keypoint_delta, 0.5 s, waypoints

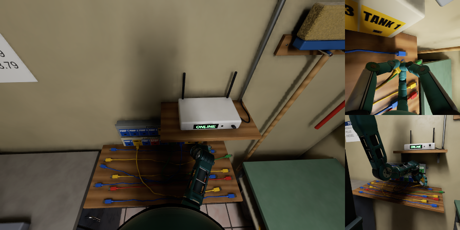R 207 777 434, 55 70 46, 82 -35 -45, 5, tips 0 -16 151, 1 0 149, -14 8 151. Base. Camera 1732, 0 73 68, 100 0 0

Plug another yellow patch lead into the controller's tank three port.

R488482487467479545462482560t499512494i495496496m515486490 B500500500
